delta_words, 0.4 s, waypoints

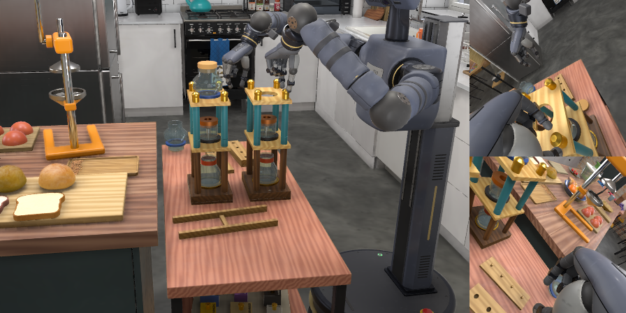R 6 436 1791, 0 100 0, -86 0 -51, 16, tips 15 25 124, 16 69 125, 6 43 74, -10 40 66, -22 39 60. L 141 361 1467, 0 100 1, 36 1 -93, 16, tips 15 -25 124, 16 -67 126, 7 -44 65, -10 -42 58, -22 -41 53. Base. Camera 699, 0 36 93, 100 0 0

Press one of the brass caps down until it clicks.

R open 1t500500500i500499500m500500500r500501499l500500500 L up 13 away 1t500499500i500498500m499501508r500501507l501501505
